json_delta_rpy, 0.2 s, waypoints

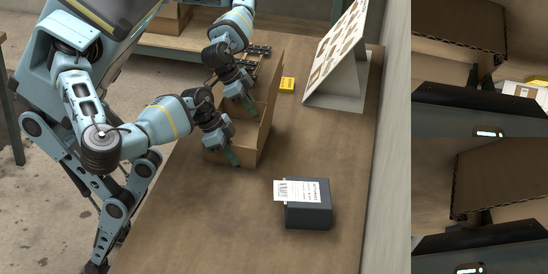R 542 -214 23, 54 3 -84, -5 100 0, 9. L 531 10 43, 58 4 -82, -7 100 0, 9. Base. Camera 919 -1526 1119, -27 75 -60, 94 34 0

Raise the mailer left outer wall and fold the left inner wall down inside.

{"right": {"position": {"x": 0.5, "y": 1.0, "z": -8.8}, "rotation": {"roll": 0.4, "pitch": -2.2, "yaw": 0.4}, "grip": 0.06}, "left": {"position": {"x": 2.5, "y": -1.5, "z": -13.9}, "rotation": {"roll": 0.3, "pitch": 0.7, "yaw": 0.2}, "grip": 0.06}}
